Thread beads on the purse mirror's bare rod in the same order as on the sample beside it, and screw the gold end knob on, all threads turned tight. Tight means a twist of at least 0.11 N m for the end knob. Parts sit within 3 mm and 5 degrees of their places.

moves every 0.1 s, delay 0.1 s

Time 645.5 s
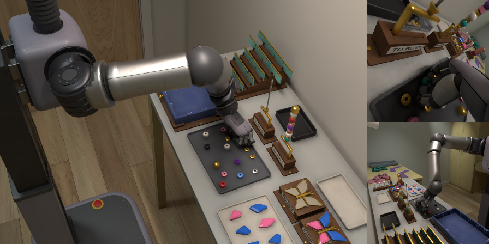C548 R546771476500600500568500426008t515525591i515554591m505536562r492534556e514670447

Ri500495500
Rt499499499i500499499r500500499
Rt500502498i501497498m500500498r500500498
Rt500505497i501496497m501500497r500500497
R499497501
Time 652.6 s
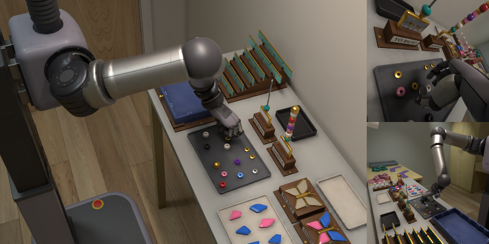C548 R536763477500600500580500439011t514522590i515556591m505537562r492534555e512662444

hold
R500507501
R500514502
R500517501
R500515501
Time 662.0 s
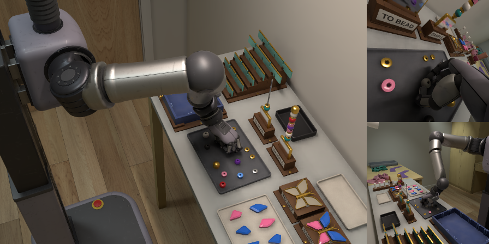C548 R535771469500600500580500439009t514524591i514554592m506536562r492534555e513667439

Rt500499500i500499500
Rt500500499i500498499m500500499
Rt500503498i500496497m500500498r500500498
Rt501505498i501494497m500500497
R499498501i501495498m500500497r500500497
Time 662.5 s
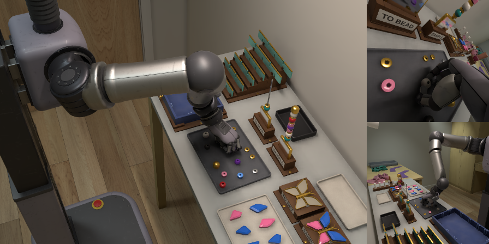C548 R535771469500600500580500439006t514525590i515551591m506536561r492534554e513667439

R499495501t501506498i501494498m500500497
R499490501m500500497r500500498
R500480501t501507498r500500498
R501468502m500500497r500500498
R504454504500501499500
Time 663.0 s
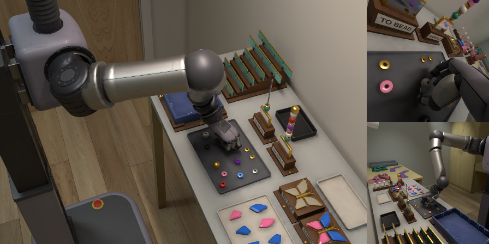C548 R535768469500600500579500439005t515525590i515550591m506536557r492534551e513665438

R508443507m500500498r500501498
R514438510500502500500e485467485
R518437513500503500500m500501499r500501498e486472488
R521437515500503500500
R522437516500503500500
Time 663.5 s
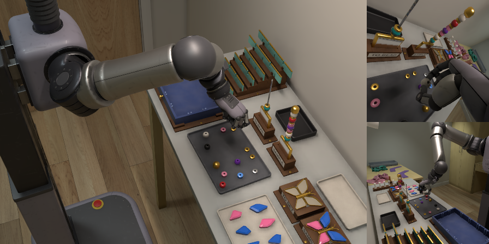C548 R540744472501600500578500438005t515526590i515550591m506537554r492535548e507651432

R524439517500503500500
R528443519500503500500m500501499r500501499
R535455524499503500500
R540469527
R537485526500501500500
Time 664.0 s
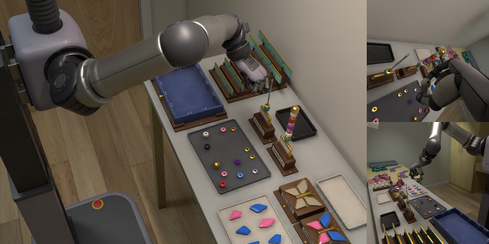C548 R552718480500600500575500434006t515526590i515550591m506538553r492536547e503643434

R528495520
R516499511
hold
hold
hold
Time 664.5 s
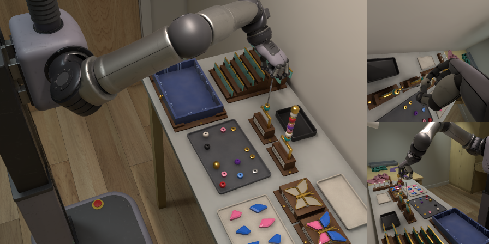C548 R564715487500600500574500433006t515526590i515550591m506538553r492536547e506646443

R499504500
R499509500
R499511500
R499509500
R498507500
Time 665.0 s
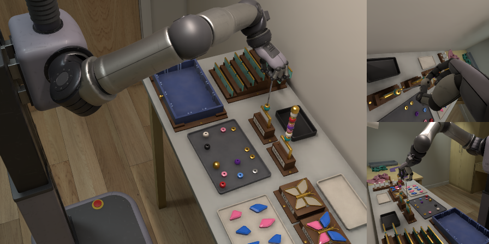C548 R564717487500600500574500433006t515526590i515550591m506538553r492536547e506647443

R498506500
R498506500
R499506501
R499504501
hold
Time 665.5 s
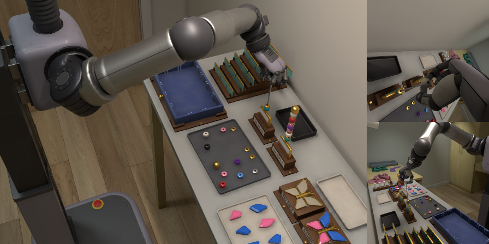C548 R564721487500600500574500433006t515526590i515550591m506538553r492536547e507649444

hold
hold
R499501500t500503499i500497499
Rt501500500i500499500
R499501500t500498500i500501500
Rt500497500i500503499
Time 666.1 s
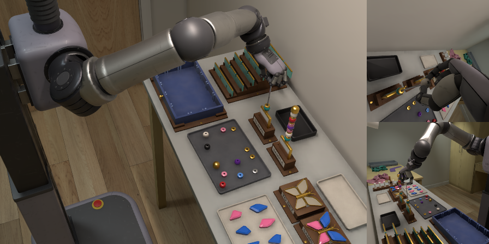C548 R564722487500600500574500433007t515525591i515551592m506538553r492536547e507649444

Rt499496500i499504499
R498498501t499500500i500500499
R499492501t500501500i500503500m500499504r500499503
R496484501500501500500t500501500m500498506r500498505
R485480501500505500500m500499506r500498505
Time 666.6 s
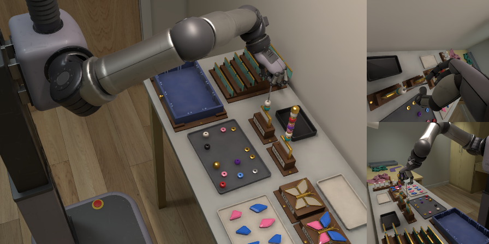C548 R564721487500600500574500433011t514523591i515555591m506537555r492535548e507649444

R471481501500510500500m500500505r500499505
R461494501499516500500m500500504r500500504
R459510501499519500500
R466526500500521500500
R476536500500521500500r500500501
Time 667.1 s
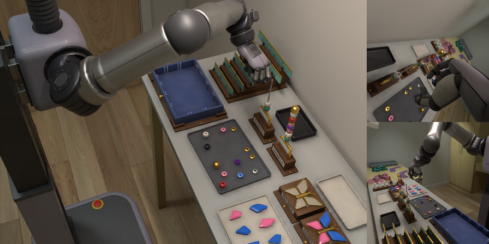C548 R551718487501600500560500420011t514523591i515557591m506536562r492534555e504644444

R484541500500521500500
R488542501500521500500
R489542501500522500500
R489542500500522500500
R490544500500521500500
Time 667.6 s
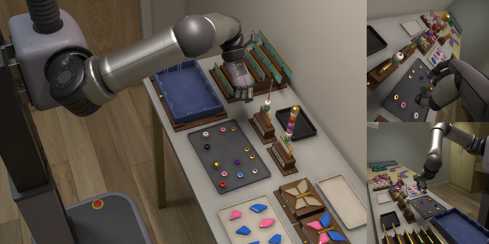C548 R544737487501600500530500405011t514523591i515557591m506536562r492534556e508653451

R491546500500521500500
R492548500500520500500
R494548500500518500500
R496540501500513500500
R497529500500507500500
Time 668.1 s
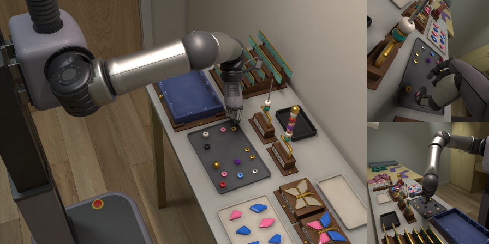C548 R541760487500600500498500400011t514523591i515557591m506536562r492534556e511671459

R498516500
hold
hold
hold
R499507500
R499514500
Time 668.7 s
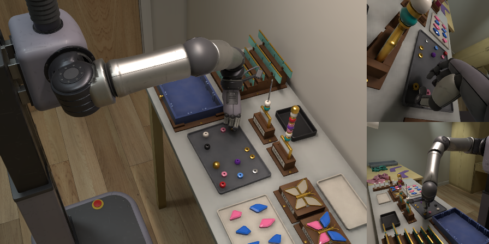C548 R541764487500600500496500400011t514523591i515557591m506536562r492534556e511675460

R499518500
R499515501
R499511501
R499507500
hold
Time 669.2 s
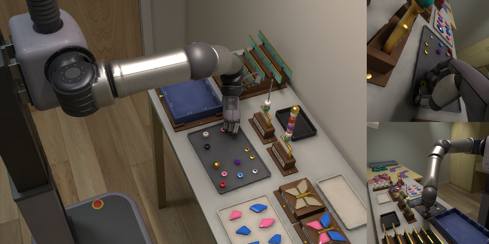C548 R541770487500600500496500400011t514523591i515557591m506536562r492534556e511680462

R499501500
hold
Rt500504500i500496501
Rt500505500
Ri500495500
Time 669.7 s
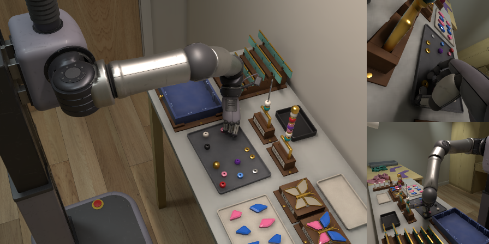C548 R541771487500600500496500400010t514523591i515556592m506536562r492534556e511680462

Ri500495500
Ri501495500
Rt500498499i500499499
Rt501502498i501497498m500500498r500500498
Rm500500497
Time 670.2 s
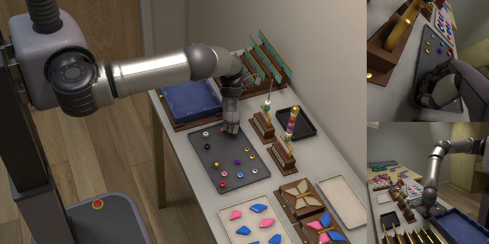C548 R541771487500600500496500400005t514526591i515551592m506536562r492534556e511680462

Rt501505498i501496498r500500497
R499495500m500500497
R500490500t500504499i500496499r500500498
R500480500m500500497r500500498
R500470500500498500500t500504499i500496499r500500498
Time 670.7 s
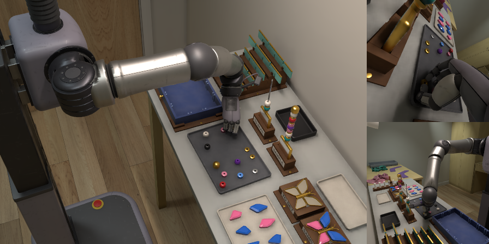C548 R541770487500600500496500400003t515527590i515550591m506536558r492534552e511679462

R501456501500493500500i501495498m500500497r500500498
R503445500500488500500
R506438500500484500500t501505498m500500498r500501498
R508435500500481500500
R509435500500480500500
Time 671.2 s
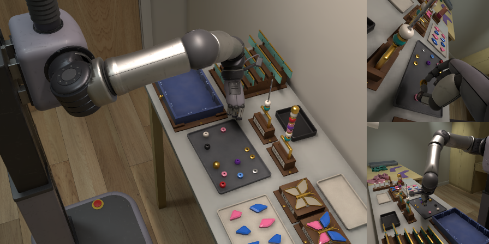C548 R543751487500600500508500400003t515527591i515549591m506536554r492534549e511665457

R510436501500479500500m500501499r500501499
R513437501500479500500
R519440501500480500500
R531453501499482500500
R541468501499484500500
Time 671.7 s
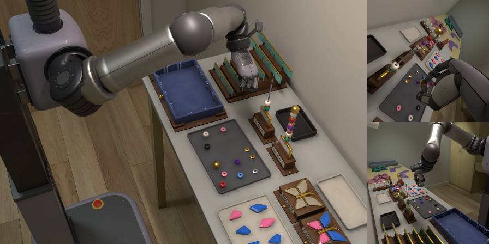C548 R548723487500600501539501408003t515527591i515549591m506537553r492536548e506648448

R540483501500488500500
R531494501500493500500
R517498500500497499500
hold
R500499500
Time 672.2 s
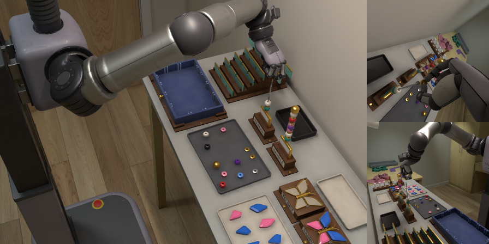C548 R563715487499600500554500416004t515527591i515549591m506537553r492536548e507649449

hold
hold
R498505500
R497509500
R497510500
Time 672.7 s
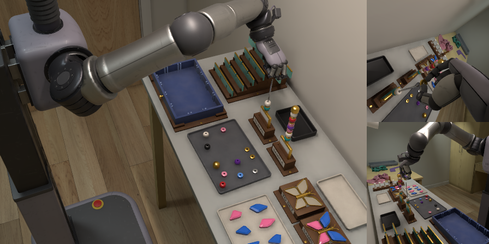C548 R564715487500600500554500416004t515527591i515549591m506537553r492536548e507650449

R498508500
R499507500
R499506500
R499507501
R499507501
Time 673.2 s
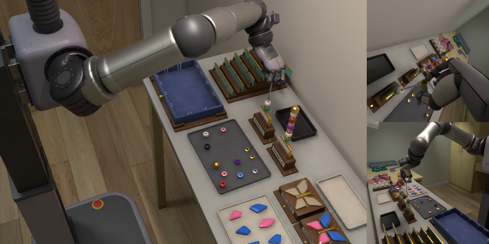C548 R563719487500600500554500416004t515527591i515549591m506537553r492536548e508651449

R499505501
R499502500
hold
hold
R499500500t500504498i500497499r500501499
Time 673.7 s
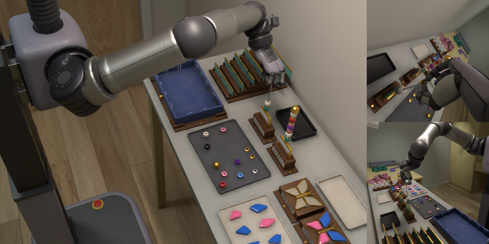C548 R564722487500600500554500416003t515527591i515549591m506537553r492536548e508652449

R499501501t500501500i500499500r500500499
Rt500499500i500501500r500499500
Rt500497500i500502500r500499501
Rt500496500i500504500r500500501
R498498500i500505500m500499503r500500503
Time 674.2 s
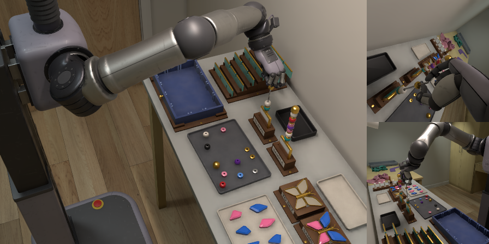C548 R564722487500600500554500416006t515525591i515550592m506537553r492535548e508652449

R498492500t499497500i499506500m500499506r500499505
R496484500500499500500m500499506r500499505
R484479500500496500500m500500505r500499504
R469481499500492500500m500500504r500500503
R457497499500487500500r500500502
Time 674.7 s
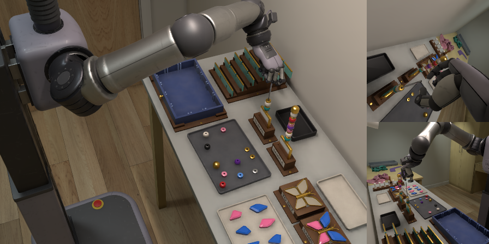C548 R561717487500600500556500417012t514522591i514557592m506536560r492534554e507650448

R452516498500483500500
R458534499500480500500
R467545499500479500500
R474551499499479501500
R476553500500479501500
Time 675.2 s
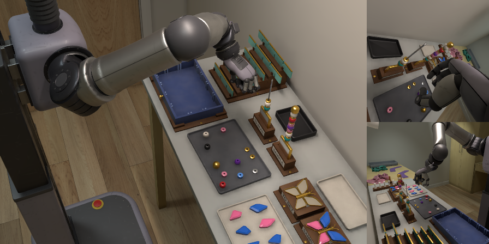C548 R543731486501600500579500438012t514522591i514557592m506536562r492534555e506646439

R477554500500478500500
R479555500500479500500
R483556500500481500500
R487554500500483500500
R492543500500489500500
